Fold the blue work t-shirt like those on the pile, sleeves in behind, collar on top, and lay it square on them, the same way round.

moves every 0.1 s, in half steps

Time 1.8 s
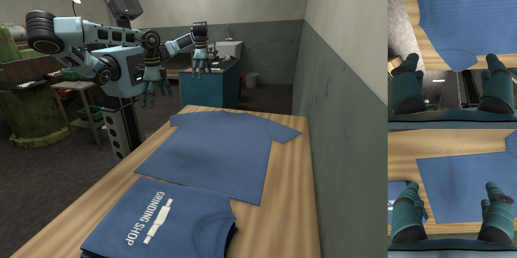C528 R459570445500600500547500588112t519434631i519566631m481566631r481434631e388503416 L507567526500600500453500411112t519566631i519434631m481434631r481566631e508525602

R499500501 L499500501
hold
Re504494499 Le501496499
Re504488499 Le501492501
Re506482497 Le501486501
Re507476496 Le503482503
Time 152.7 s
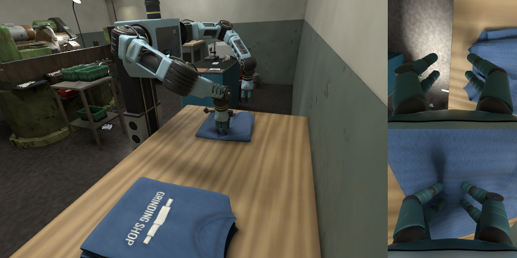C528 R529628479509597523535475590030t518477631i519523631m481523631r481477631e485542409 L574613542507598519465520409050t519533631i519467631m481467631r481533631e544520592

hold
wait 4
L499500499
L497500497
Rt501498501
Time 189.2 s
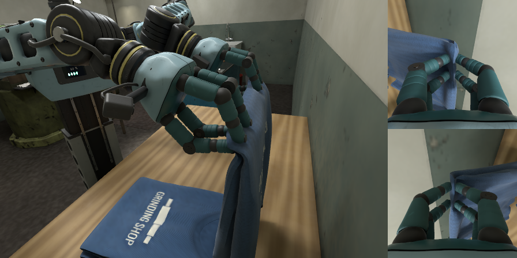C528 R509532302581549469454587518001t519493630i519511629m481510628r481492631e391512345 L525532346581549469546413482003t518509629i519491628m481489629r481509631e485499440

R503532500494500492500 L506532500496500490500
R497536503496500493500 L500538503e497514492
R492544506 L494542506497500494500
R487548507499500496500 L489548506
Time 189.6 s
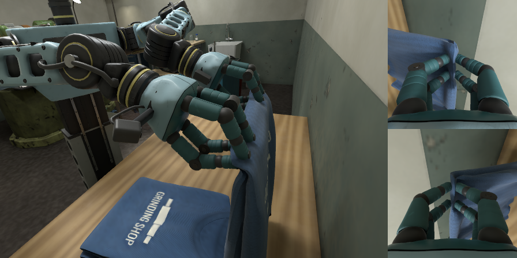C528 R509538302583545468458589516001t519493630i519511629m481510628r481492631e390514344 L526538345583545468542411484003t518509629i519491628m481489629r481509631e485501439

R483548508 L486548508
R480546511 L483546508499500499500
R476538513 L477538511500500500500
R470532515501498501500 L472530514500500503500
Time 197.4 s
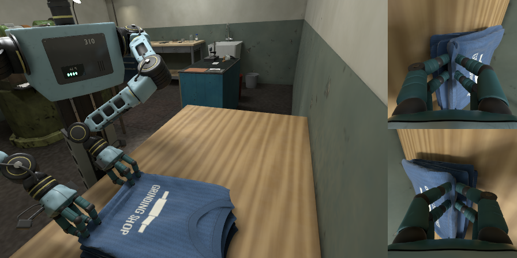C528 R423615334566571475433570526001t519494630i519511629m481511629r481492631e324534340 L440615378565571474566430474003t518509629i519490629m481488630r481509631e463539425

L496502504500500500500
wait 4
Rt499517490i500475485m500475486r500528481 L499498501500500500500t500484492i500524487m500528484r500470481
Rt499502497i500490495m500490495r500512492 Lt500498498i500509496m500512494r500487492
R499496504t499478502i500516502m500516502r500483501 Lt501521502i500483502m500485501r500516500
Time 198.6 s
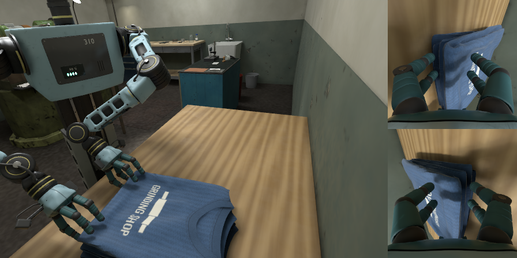C528 R423615335566571475433570525067t519458631i519541631m481541631r481459631e323534340 L440615378566571475566430474068t519542631i519458631m481459631r481541631e463539425

Rt500499500i500502500m500502500 Li500498500m500496500
Ri500499500 L500498503m500504501
R500496503 Lt500499500i500502500r500499500
Rr500501501 L499496504
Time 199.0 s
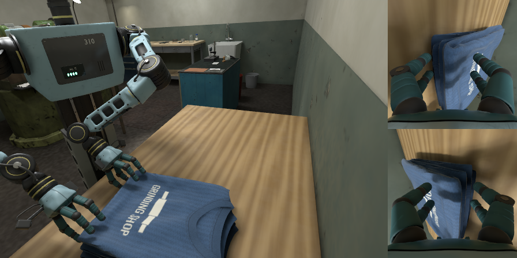C528 R423615334566571475433570525071t519457631i519544631m481544631r481456631e323534340 L440615378566571475566430474072t519544631i519456631m481455631r481544631e463539425

R497494503 L497496503m500502500
R494496506 L496496504
R487496507 L489496506
R482496510 L482496510
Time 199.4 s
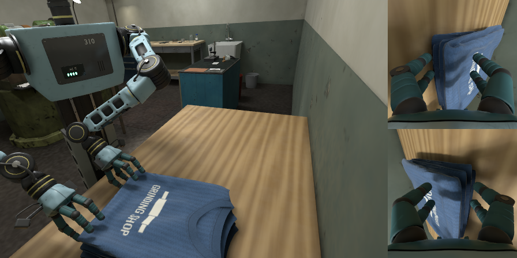C528 R422614335566571475433570525070t519457631i519544631m481543631r481457631e323533340 L439614378566571475566430474071t519543631i519456631m481457631r481543631e462539425

R476496513 L475496514
R472494514 L470494515
R467490515500502503500 L466490517501500501500e484496493
R466488514 L465488515
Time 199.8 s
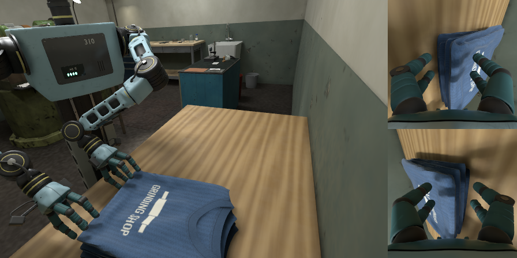C528 R418613336565571475433570526070t519457631i519544631m481543631r481457631e319532342 L435613380565571475566430474071t519543631i519456631m481457631r481543631e460540424

R467484515 L467484515501500504500
R470480515501500504500 L470480513
R475472514503498506500 L475472511503500506500
R477464511504500507500 L477466511501500507500
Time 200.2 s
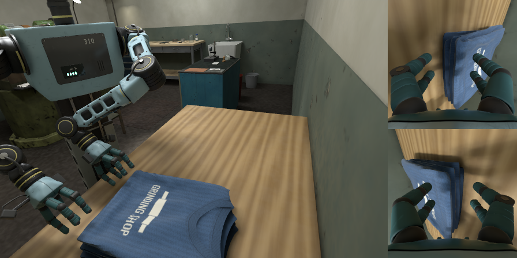C528 R413610338564573475432568526070t519457631i519544631m481543631r481457631e315528344 L430610382564573475568431474071t519543631i519456631m481457631r481543631e459539423

R482454510503500508500 L482454510503500508500
R484448507503500508500 L486448508503500508500
R490442507503500508500 L490442507504500510500
R493442504503500508500 L493442507503500508500
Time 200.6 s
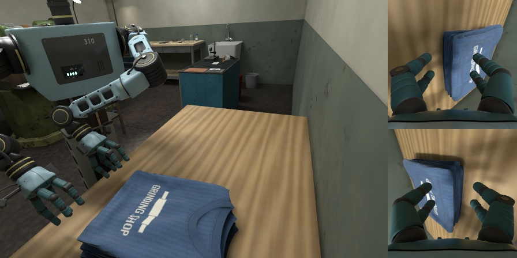C528 R410603339560576476429565528070t519457631i519543631m481543631r481457631e310524346 L427603383560576476571436472071t519543631i519456631m481457631r481543631e461536423

R497442506503500508500 L497442503503498508500
R500442506503498508500 L500442503504500507500
R501442501503500508500 L501444501504500507500
R503444503503500508500 L501444501503500506500e516460499
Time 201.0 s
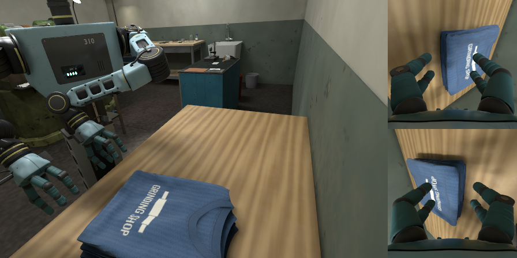C528 R409594340556580478426561529070t519457631i519543631m481543631r481457631e308521348 L427594383556580478574440471071t519543631i519456631m481457631r481543631e464532424

R503446503504500507500 L503446503503500506500e513446496
R503448503504498507500 L504446501503500506500e508438494
R504450501504498507500 L504450501503498506500e513440499
R507450501501500507500 L506452500501498507500e513446501
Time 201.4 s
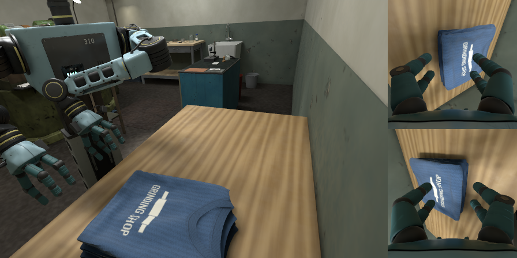C528 R410585339553582480423557530070t519457631i519543631m481543631r481457631e307519348 L427585383553582479576443470071t519543631i519456631m481457631r481543631e466523423

R507454501501500507500 L506456500503498506500e510450501
R507458501 L506458500503500506500e507448504
R508462500501500504500 L506462500503500506500e508450506
R506466500501500504500 L507466501e504458504
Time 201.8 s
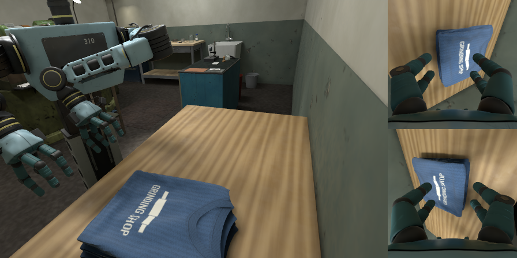C528 R411578339550584481421554530070t519457631i519543631m481543631r481457631e308519347 L428579383551584480578446470071t519543631i519456631m481457631r481543631e468515424

R506472500 L507472501501500504500e506466506
R506476500 L506476500e506470506
R504486501501500501500 Le499482501
hold
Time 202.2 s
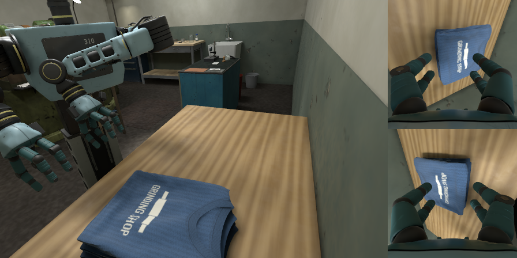C528 R412575339549585481421553531070t519457631i519543631m481543631r481457631e309518346 L429575382549585481579448469071t519543631i519456631m481457631r481543631e469510425

hold
L500498503
hold
hold
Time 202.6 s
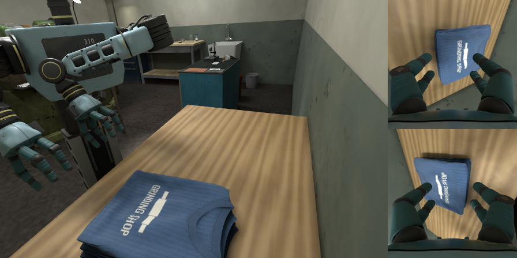C528 R412574339549585482420552531070t519457631i519543631m481543631r481457631e309519346 L429574382549585481579448469071t519543631i519456631m481457631r481543631e469509425

hold
hold
L501500504
hold
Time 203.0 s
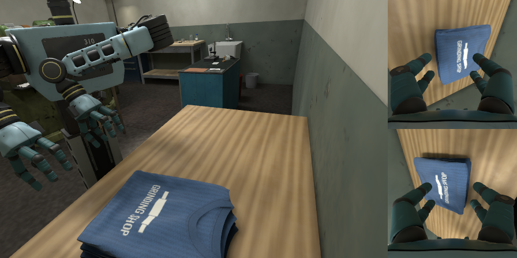C528 R412574339549585482420552531070t519457631i519543631m481543631r481457631e309519346 L429574382549585481579448469071t519543631i519456631m481457631r481543631e469509425

hold
hold
hold
hold
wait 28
done
